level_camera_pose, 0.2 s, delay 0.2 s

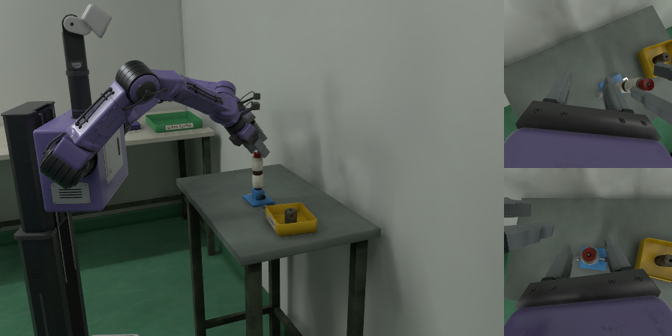R 12 465 1644, 53 76 37, 58 -1 -81, 60. L 20 463 1763, 60 79 -15, -25 0 -97, 58. Base. Camera 1485, -1 30 95, 100 2 0
R503616661553576537558499419060 L505616691560579485475500403058 B500500500

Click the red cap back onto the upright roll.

R497607653552578536558499419060
